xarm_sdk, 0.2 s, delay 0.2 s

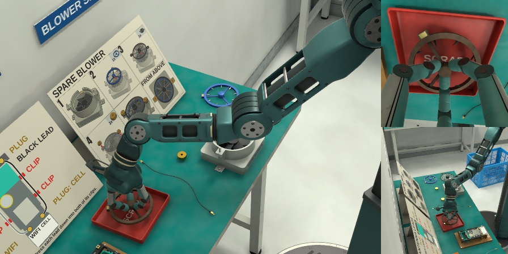R 366 461 40, 0 0 -100, 7 -100 0, 16, tips 0 -15 152, 14 8 152, -15 9 152. Camera -400 712 1076, 61 -36 -70, -57 -82 -7
arm.set_servo_cartesian([365.6, 461.3, 40.0, 179.9, 0.0, 4.1])
arm.set_gripper_position(92)
arm.move_thumb(0.0, -15.5, 152.0)
arm.move_index(14.0, 8.1, 152.3)
arm.move_middle(-15.0, 8.7, 152.0)

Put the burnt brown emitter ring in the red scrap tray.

arm.set_servo_cartesian([366.5, 461.1, 33.5, 179.9, 0.0, 4.1])
arm.set_gripper_position(7)
arm.move_thumb(0.0, -4.4, 146.9)
arm.move_index(-3.0, 0.1, 142.3)
arm.move_middle(1.8, -0.2, 142.2)
